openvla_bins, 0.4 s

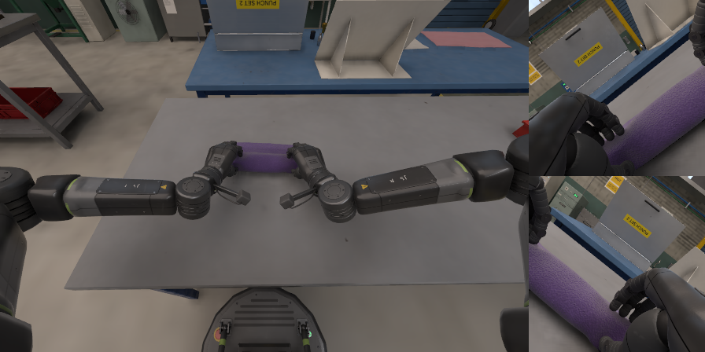R 89 -39 589, -15 4 99, -19 -98 1, 33, tips 15 24 124, 21 71 125, 4 72 125, -13 70 122, -28 72 109. L -87 -45 595, 15 4 99, -19 98 -1, 33, tips 15 -23 124, 21 -71 125, 4 -72 125, -12 -71 122, -28 -73 109. Base. Head 0 46. Camera 482, 0 -60 -80

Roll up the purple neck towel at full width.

129 126 127 97 128 128 56 128 135 127 128 123 127 128 125 127 128 124 128 128 125 128 128 124 127 97 128 128 58 129 121 127 128 131 127 128 129 127 128 132 128 128 132 128 128 128 128 128 128
